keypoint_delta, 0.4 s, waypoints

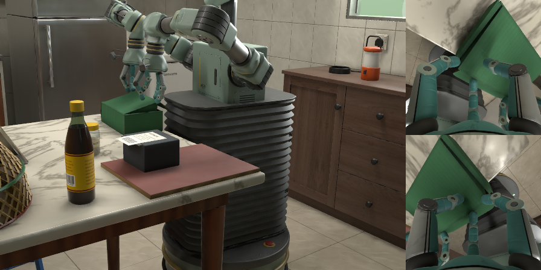R -247 334 1773, -4 100 -7, 66 8 75, 36, tips 0 -28 145, 22 12 144, -22 13 144. L -170 335 1635, -9 100 0, -98 -9 -18, 51, tips 0 29 146, 31 -18 146, -31 -18 147. Base. Camera 453, 1 27 96, 100 -2 0

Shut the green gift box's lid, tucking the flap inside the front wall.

R498501499487498484516501517t500493502i512507503m490505502 L498501499496499499505499501t500506500i500501500m501501500 B500500500
